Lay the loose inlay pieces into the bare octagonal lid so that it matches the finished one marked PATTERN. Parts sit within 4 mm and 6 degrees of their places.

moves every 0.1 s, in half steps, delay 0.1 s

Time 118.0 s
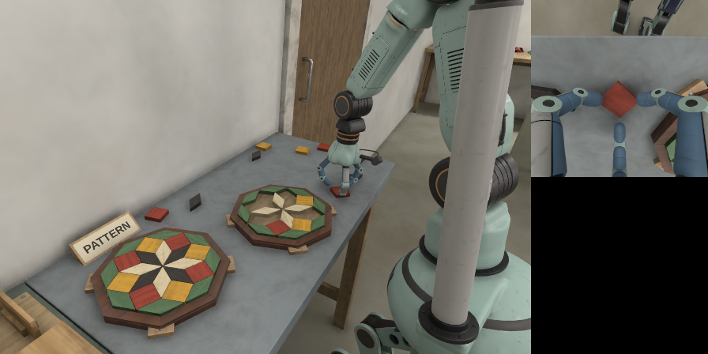C529 R559626462501600500412500452053t500466635i529517635m470517636e584491422

R500508498t500499502i502501503m498501502
R500514498
R498514499t500499501
R498510500
R500506500
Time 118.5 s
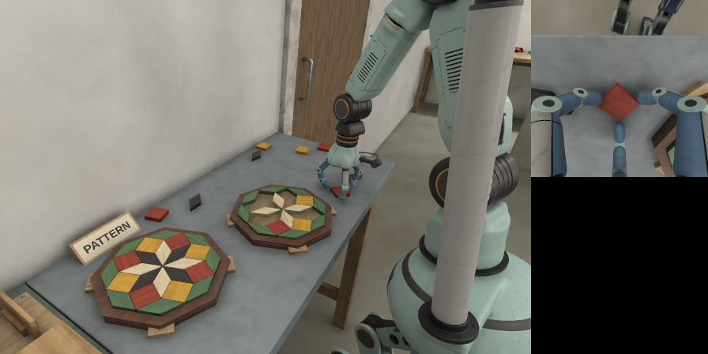C529 R559629462501600500412500452056t500465637i531518638m468518638e583492423

hold
hold
hold
Rt500506496i496498495m505497495
hold
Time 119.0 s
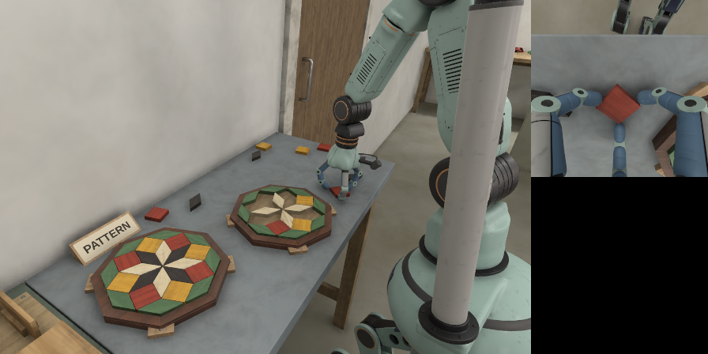C529 R559629462501600500412500452056t500465637i532518638m468518638e582492424

Rt500504497i496498496
Rt500499500i499500500m500500501
Rt500498502i497499500m502499500
Rt500500502i496498500m504498500
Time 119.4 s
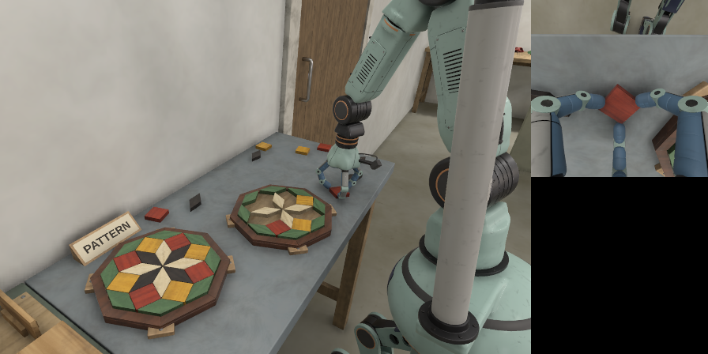C529 R559629462501600500412500452048t500470633i528516633m472516633e582492424

Rt500501501i495497498m505497498
Rt500502498m505498497
Rt500502498
Ri495499498
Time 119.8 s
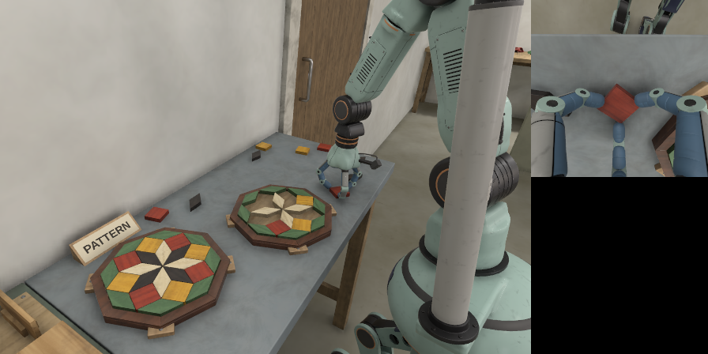C529 R559629462500600500412500452047t500469634i528515634m473515633e582492424

Rt500501500
R500494500
R500478500
R497464495
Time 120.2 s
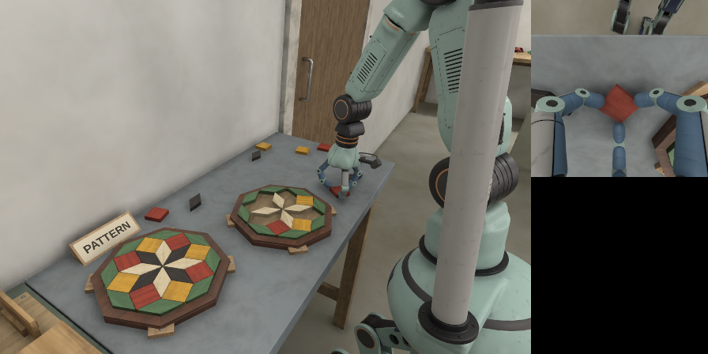C529 R559628462501600500412500452047t500469634i528514633m472515633e582492424

R487460483500496500500
R469464458500490500500
R446472427500482500500i494500498
R432484404500478500500
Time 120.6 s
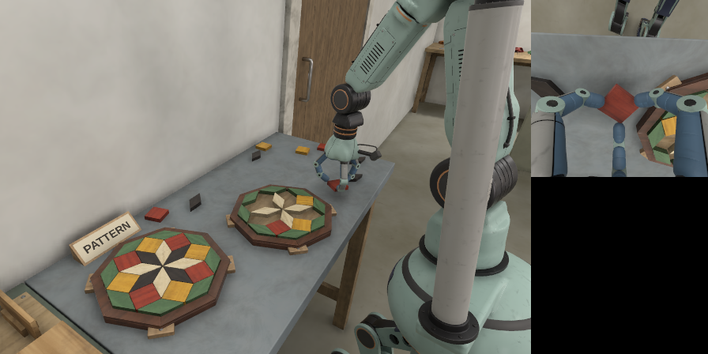C529 R554620455501600500415501448047t500469634i528514633m472515633e587489416

R426494395498474500500
R430502402496476501500
R439510414499480502500
R455514437499484502500
